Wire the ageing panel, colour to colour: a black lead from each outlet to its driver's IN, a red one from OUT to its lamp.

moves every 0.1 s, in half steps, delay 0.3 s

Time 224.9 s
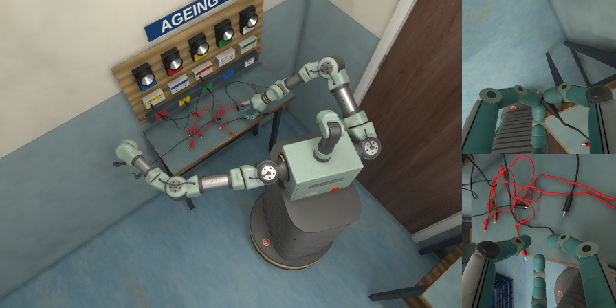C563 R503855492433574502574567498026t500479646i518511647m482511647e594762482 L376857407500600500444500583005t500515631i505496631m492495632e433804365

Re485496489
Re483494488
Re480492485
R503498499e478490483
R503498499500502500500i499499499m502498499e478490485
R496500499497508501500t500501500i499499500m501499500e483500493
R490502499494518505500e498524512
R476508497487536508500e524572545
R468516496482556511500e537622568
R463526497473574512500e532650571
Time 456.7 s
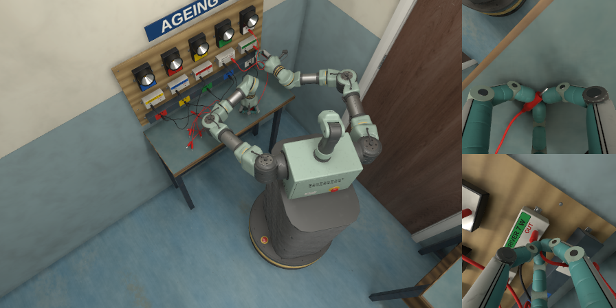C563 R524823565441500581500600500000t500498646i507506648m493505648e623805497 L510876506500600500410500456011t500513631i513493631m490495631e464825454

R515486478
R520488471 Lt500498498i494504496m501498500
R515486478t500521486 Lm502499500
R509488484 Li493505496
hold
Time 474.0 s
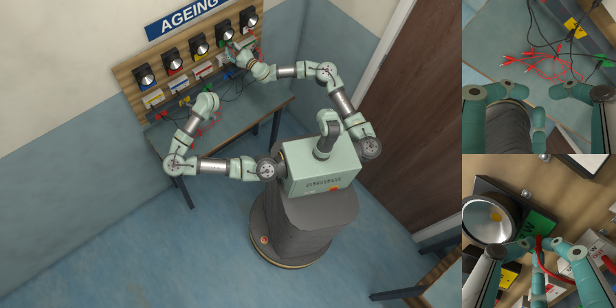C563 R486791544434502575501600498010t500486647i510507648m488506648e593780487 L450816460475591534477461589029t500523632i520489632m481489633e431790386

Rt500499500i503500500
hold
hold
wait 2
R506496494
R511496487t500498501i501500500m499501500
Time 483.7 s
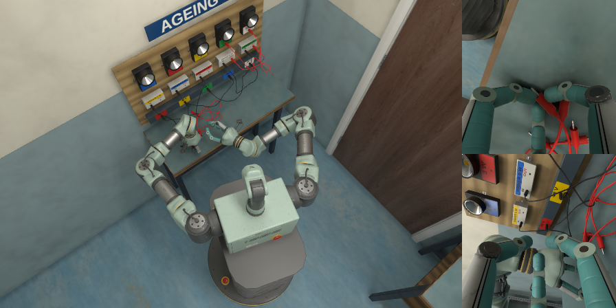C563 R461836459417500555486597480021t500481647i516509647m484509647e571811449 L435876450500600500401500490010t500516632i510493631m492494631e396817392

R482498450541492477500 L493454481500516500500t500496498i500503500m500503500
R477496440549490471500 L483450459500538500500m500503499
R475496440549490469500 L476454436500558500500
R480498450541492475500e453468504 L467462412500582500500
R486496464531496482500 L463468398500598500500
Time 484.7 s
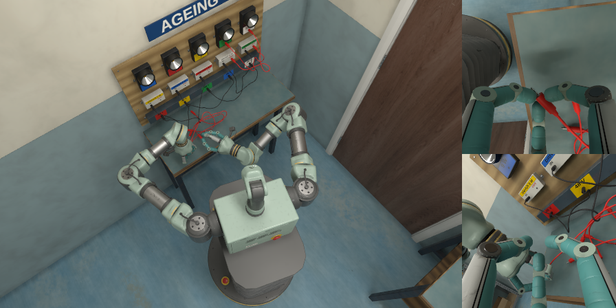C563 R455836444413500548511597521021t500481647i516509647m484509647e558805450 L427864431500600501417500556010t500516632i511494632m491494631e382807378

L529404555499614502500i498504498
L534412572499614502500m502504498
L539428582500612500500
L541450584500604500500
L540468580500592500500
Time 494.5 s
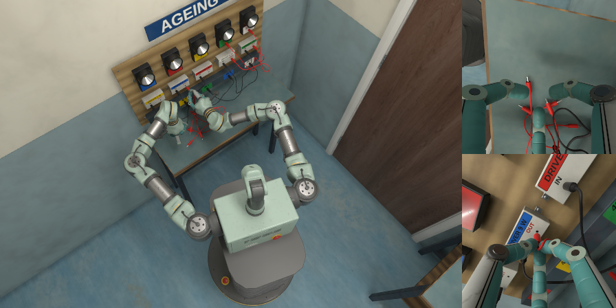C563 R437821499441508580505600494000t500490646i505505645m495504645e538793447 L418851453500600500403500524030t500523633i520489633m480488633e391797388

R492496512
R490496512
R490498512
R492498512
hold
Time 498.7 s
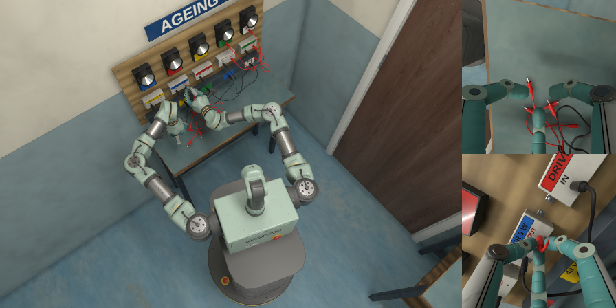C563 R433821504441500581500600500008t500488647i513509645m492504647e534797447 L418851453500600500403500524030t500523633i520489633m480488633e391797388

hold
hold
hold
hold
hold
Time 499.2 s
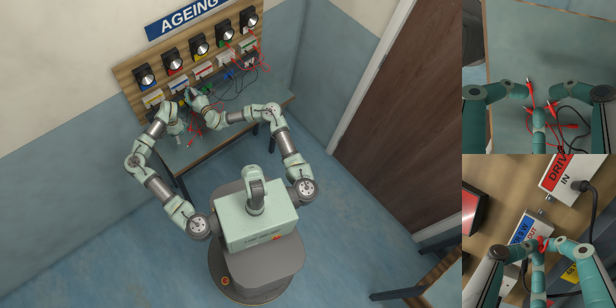C563 R433821504441500581500600500004t500491646i512509645m494503646e534797447 L418851453500600500403500524030t500523633i520489633m480488633e391797388

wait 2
R504500501
R500500506
R496502513
R491502522
R487502529
R487502529
R492502525m523488483
R509500511i489486490m520490485
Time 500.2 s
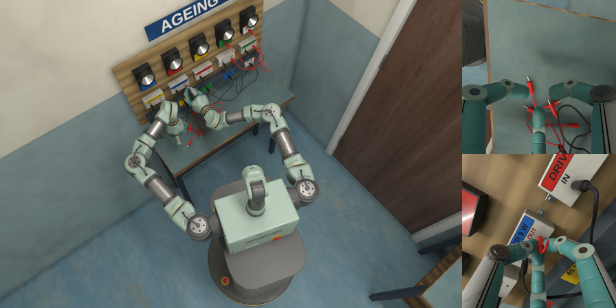C563 R432821504441500580500600500003t500491646i511509644m495501644e533798446 L418851452500600500403500524030t500523633i520489633m480488633e391797388

R523494493
R526494491t500498501i510498506m495505504
Ri508497506
Ri506496505
Ri502494502
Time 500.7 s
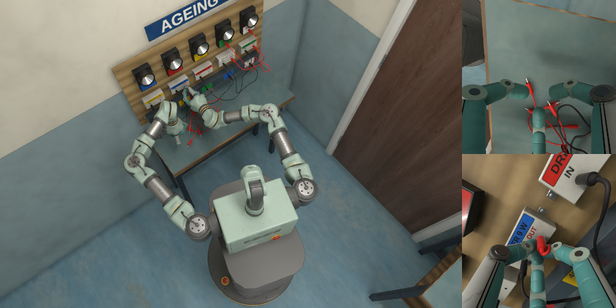C563 R431822505440500580500600500000t500491647i502509641m496500643e532798446 L418851453500600500403500524030t500523633i520489633m480488633e391797388

Rt500508496i499493498m506498497
Rt500516492i490487491m516491490
Rt500523487i481482483m524487482
Rt500525485i480481481m525486480
R510496503i484483484m523489482
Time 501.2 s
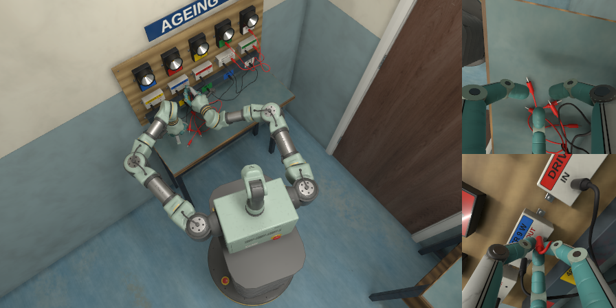C563 R432822505441500580500600500003t500488648i504510645m494503646e533798447 L418851453500600500403500524030t500523633i520489633m480488633e391797388

Ri487484487
hold
hold
hold
hold
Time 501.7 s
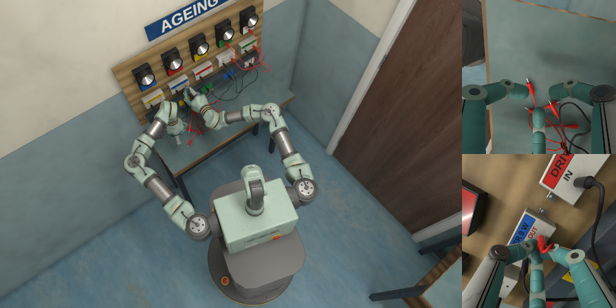C563 R432821504440500580500600500000t500491647i498508642m496499644e533798446 L418851453500600500403500524030t500523633i520489633m480488633e391797388

hold
hold
hold
Ri485487486
Rt500518489i489489490m518493487
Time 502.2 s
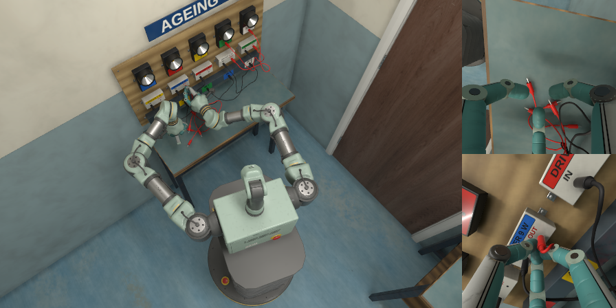C563 R432821504440500580500600500000t500491647i497508642m496499644e533798446 L418851453500600500403500524030t500523633i520489633m480488633e391797388

Rt500506495i501496498m505500496
Rt500494499i512503504m492508502
Rt500492500i516504505m489509503
Ri517504505
Ri516502504
Ri515501504
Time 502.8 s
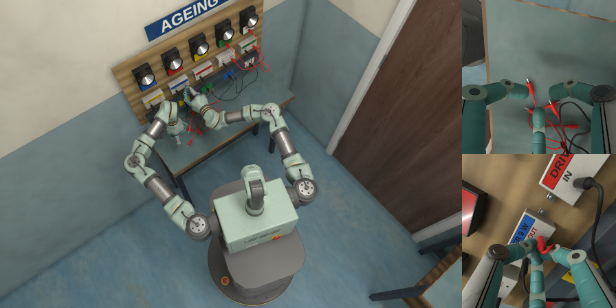C563 R432821504441500580500600500005t500488646i501511643m492502644e533798447 L418851453500600500403500524030t500523633i520489633m480488633e391797388

Ri515500504
Ri515498504
Ri515497503
R510498501i514496503
R514496496i513496502
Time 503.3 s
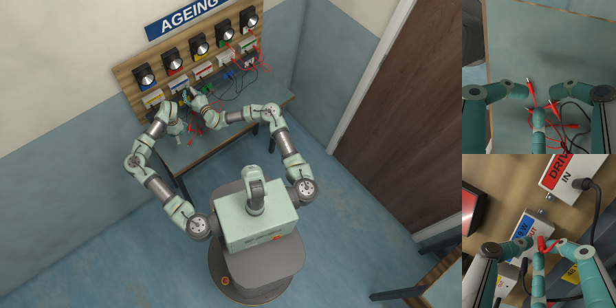C563 R432821504441500581500600500018t500482647i512512646m485508647e533798446 L418851453500600500403500524030t500523633i520489633m480488633e391797388

R523496488
R530496478
R535496469
R536496465i508500502
R535498469i507501501
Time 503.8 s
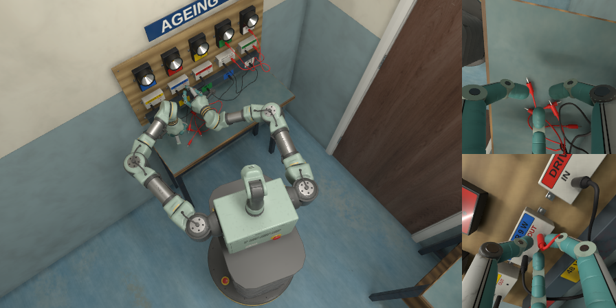C563 R433821503441500581500600500020t500482647i518507647m485508647e535798447 L418851453500600500403500524030t500523633i520489633m480488633e391797388

R533498475i506501501
R530500478i504500499
Ri503499498
Ri502498497
R516496490i500499498
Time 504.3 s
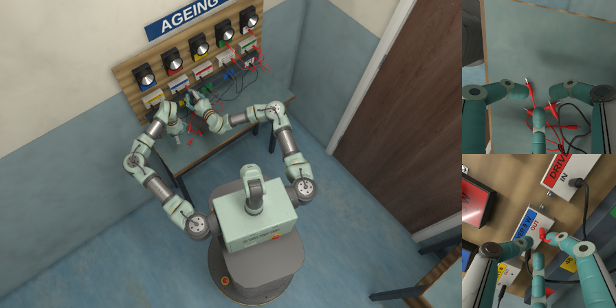C563 R436821498440500580500600500022t500482647i520509650m484508647e540797448 L417852453501600500403501524030t500523633i520489633m480488633e391797388

Ri495501499
Ri494501499
hold
R501498498
R499496497
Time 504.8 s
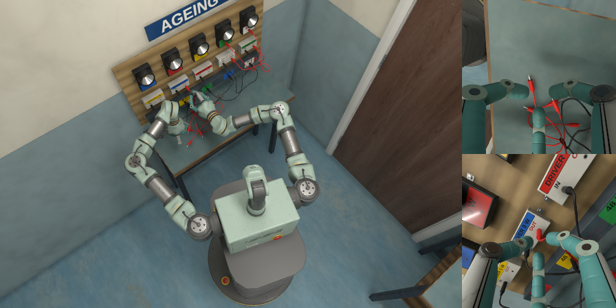C563 R440821496441500581500600500021t500482647i519509647m484508647e541798448 L419851453500600500403500524030t500523633i520489633m480488633e391797388

R497498497
R496498499
hold
hold
hold
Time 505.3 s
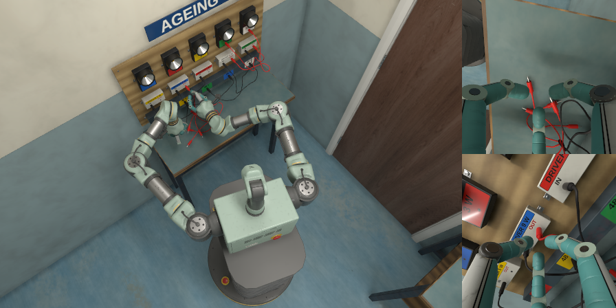C563 R439821496441500581500600500020t500482647i516509647m484508647e540798448 L418851453500600500403500524030t500523633i520489633m480488633e391797388

hold
R507496498t500505500i496498500m505498500
R511494499
Rt500505500i496498500m505497500
R507496498t500505500i496498500m505497500
Rt500505500i496498500m505497500
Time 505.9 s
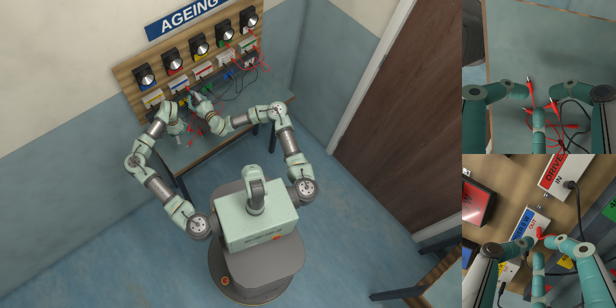C563 R439822496441500581500600500013t500486647i513508647m487507647e540798448 L418851453500600500403500524030t500523633i520489633m480488633e391797388

Rt500505500i496497500m506497499
Rt500506500i495497500m505497499
Ri495497500
Rt500503499i498499499
R503496499t500506497i494496496m508495496
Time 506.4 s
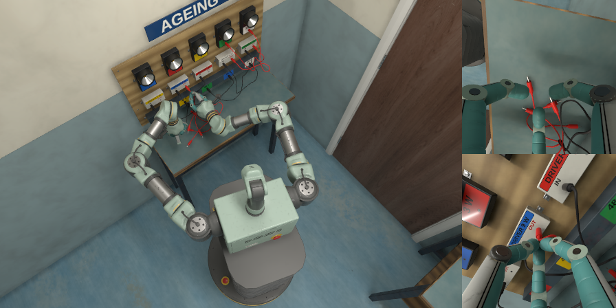C563 R439821496441500581500600500001t500492647i508505647m493504647e541798448 L418851453500600500403500524030t500523633i520489633m480488633e391797388

R498496506m507495496e486494498
R491496514t500506497i494496497m507495496
R486496519
R486498519
R485496520t500509495i490494494m511493493
R485494522t500517490i481489486m521487485
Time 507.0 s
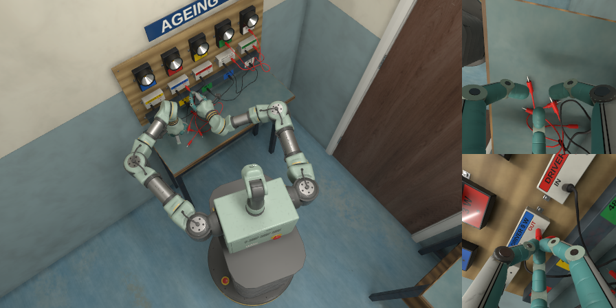C563 R439821498441500581500600500000t500494648i507504647m494504648e539797448 L418851453500600500403500524030t500523633i520489633m480488633e391796388

R484494524t500524484i473484478m529483476
R484496524t500523485i474485479m528484477
R485498522
R491496516
R501496504m527484478
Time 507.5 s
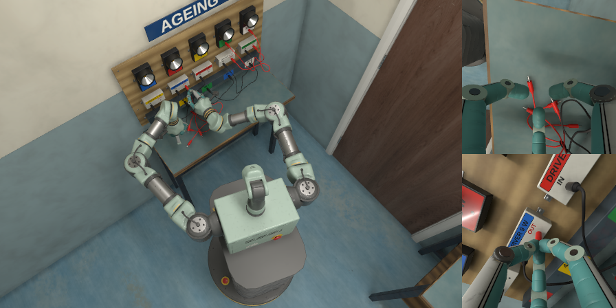C563 R436821500441500581500600500000t500495647i506503646m495503647e537797447 L418851453500600500403500524030t500523633i520489633m480488633e391797388

R512496489
R520496477
R523494465
R520492469
hold
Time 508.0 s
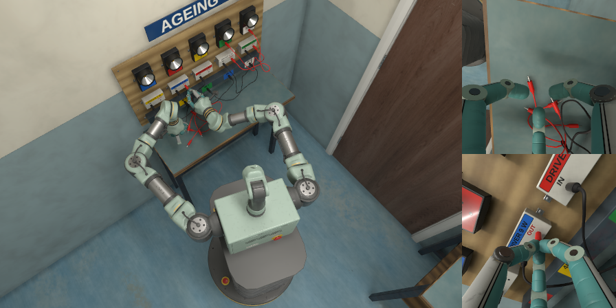C563 R436822501441500581500600500000t500495647i505504646m495503647e538798448 L418851453500600500403500524030t500523633i520489633m480488633e391797388

hold
hold
hold
hold
Rt500520488i477486483m525485481
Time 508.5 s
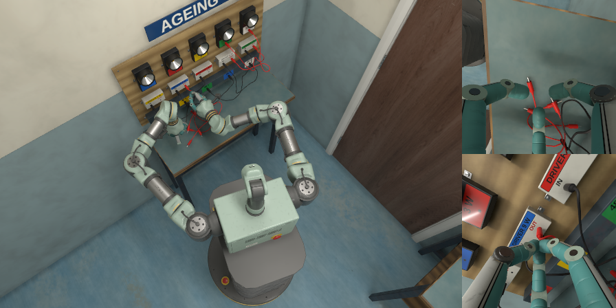C563 R439821496441500581500600500000t500495647i505504646m495503647e540798448 L418851453500600500403500524030t500523633i520489633m480488633e391797388

R505496497t500513492i485491490m517490488
R508496496t500506496i493496496m509495495
R509496497t500503498i497498498m505498497
hold
hold
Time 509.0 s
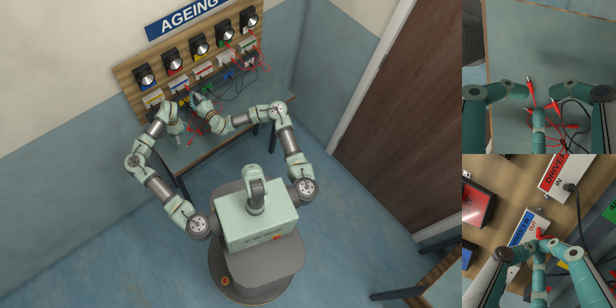C563 R439821497441500581500600500000t500494647i506504646m495504647e541798448 L418851453500600500403500524030t500523633i520489633m480488633e391797388

hold
R503496499
hold
hold
hold
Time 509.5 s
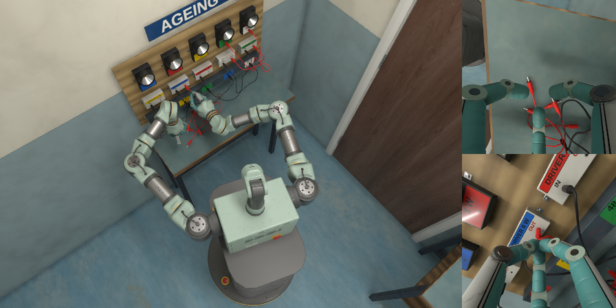C563 R440821496441500581500600500000t500493647i507504647m494504647e541798449 L418851453500600500403500524030t500523633i520489633m480488633e391797388

Rt500504497
hold
Ri496498498m505498497
Rt500504498
hold
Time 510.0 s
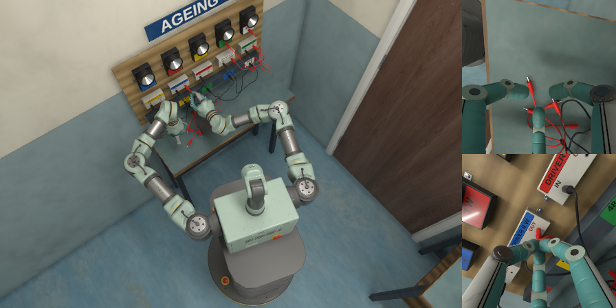C563 R440821496441500581500600500000t500493647i507504647m494504647e541798449 L418851453500600500403500524030t500523633i520489633m480488633e391797388

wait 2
R507496492 L506508506506500500500
R514496483t500502498i498499498m504499498 L510522514511500497500
R526496464t500495499i504502499m497503499e516500503 L518544529523500495500
R540498447t500489500i509505500m491506500e528502505 L525558541530500493500
R556502423500496500500t500489500i509505501m490507500e548504507 L528568551533500494500
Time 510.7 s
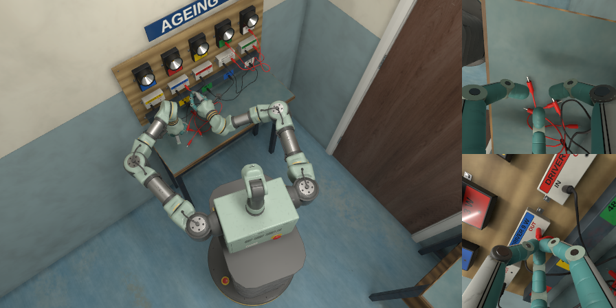C563 R440821496441500581500600500000t500493647i507504647m494504647e542798449 L418852454500600501403500524030t500523633i520489633m480488633e390798388

R569508408500492500500t500494501i505503501m494504501 L527564553532500493500
R575522396502480501500t500496500i504502500m495503500 L523554553525500495500
R575536394502470501500m497501500 L519542552518500495500
R570548398500460500500t500499500i502501500m498500500 L516532549511500497500
R560554410500456500500e590516499 L513526544509500499500
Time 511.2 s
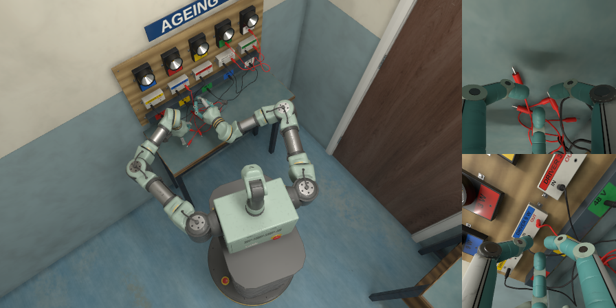C563 R450822482439500579500600500020t500481646i515509647m485510647e553799450 L423865464505598521403500524030t500523633i520489633m480488633e390813387

R543546430500462500500e568508496 L511522537
R528532452500472500500 L507518530
R515518473500484500500t500501500i499500500m501499500 L506514521
L505508512
L503502505
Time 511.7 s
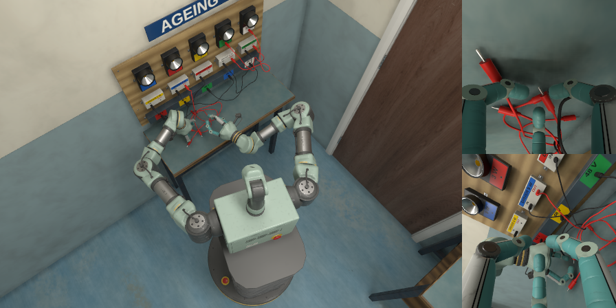C563 R462831464421500562500600501024t500480646i517510646m483511647e568803450 L426871473507596528403500524030t500523633i520489633m480488633e395817391

hold
hold
Lt500495500i496502500m504502500
Lm505503500
Lt500495500i495503500
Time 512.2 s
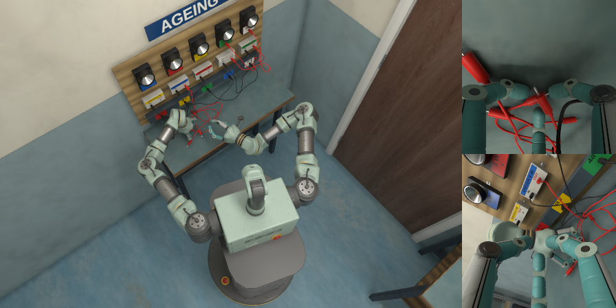C563 R463834461417500556500600500022t500481646i516510646m484510647e571803450 L427874477507596529403500524030t500523633i520489633m480488633e398818393

Lt500496500i495503500m505503500
Lt500496500i495503500m505503500
Lt500496500i495503500m501500500
Lt500501499i495503499
Lt500499499i498501499m502502499
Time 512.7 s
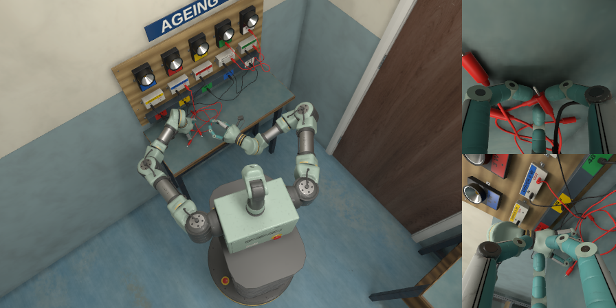C563 R463834461417500556500600500022t500481646i516510646m484510647e571803450 L427874477507596529403500524017t500517633i514492633m485491633e398818393

Lt500497498i496502497m506504497
Lt500494497i495503495m508505495
Lt500495497i496503496m507504496
hold
Li497503498
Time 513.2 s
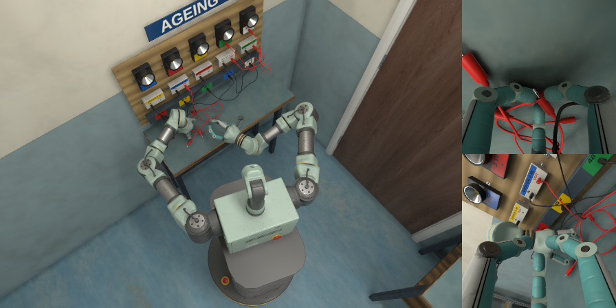C563 R463834461417500556500600500022t500481646i516510646m484510647e571803450 L427874477507596529403500524013t500516633i510494632m487492633e398818393

hold
Li496503498m504504497
Lt500495497i495504497m505504496
Lt500494497m506504496
hold
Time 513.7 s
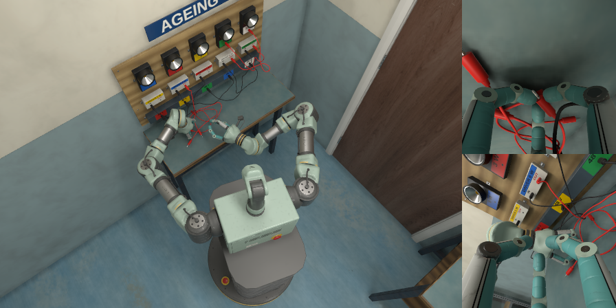C563 R463834461417500556500600500022t500481646i516510646m484510647e571803450 L427874477507596529403500524009t500515632i509494631m490493632e398818393

Lm505504497
hold
hold
hold
R499498497
